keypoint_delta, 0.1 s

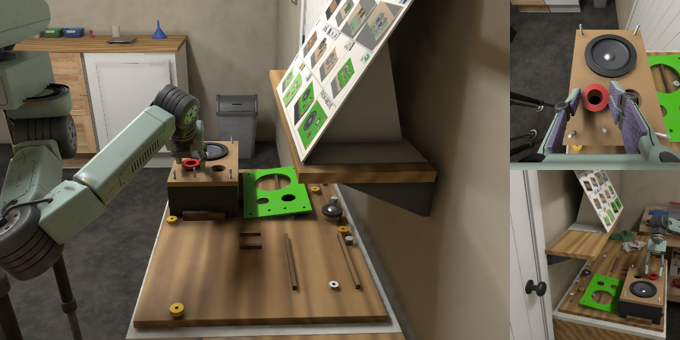R -161 438 973, -3 75 66, 100 0 3, 47. Base. Camera 590, 0 44 90, 100 0 0

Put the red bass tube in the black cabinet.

R500503500490500499511500500 B500500500
